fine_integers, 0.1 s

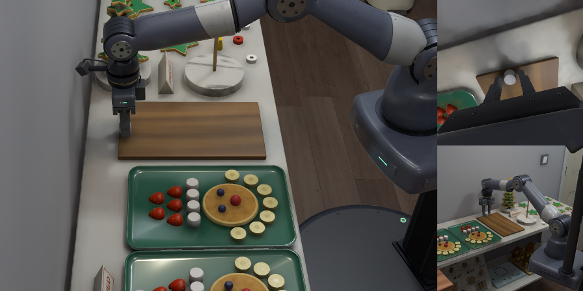R 695 -152 33, -1 0 -100, -26 -97 0, 38. Base. Camera 987 1022 1081, -30 -68 -68, -93 36 5
69502,-15229,3328,-31118,4115,89,3776,0,0,0

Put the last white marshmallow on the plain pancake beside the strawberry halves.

69498,-15193,3353,-31116,4123,89,2276,-5,0,0
